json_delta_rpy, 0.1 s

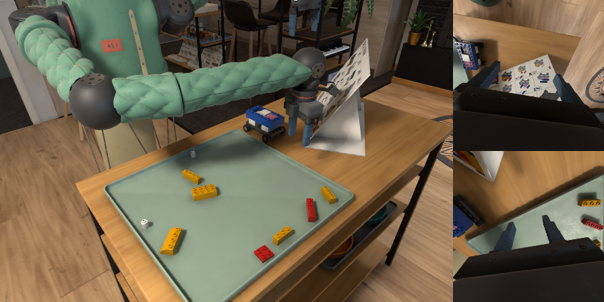R 756 270 104, -1 0 -100, 99 -17 -1, 56. L 438 600 301, 0 0 -100, 0 100 0, 110. Base. Camera 1260 -322 558, -69 46 -55, 57 82 -3

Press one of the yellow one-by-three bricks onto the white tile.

{"right": {"position": {"x": 20.7, "y": -5.2, "z": -4.9}, "rotation": {"roll": 0.0, "pitch": 0.1, "yaw": -1.5}}}
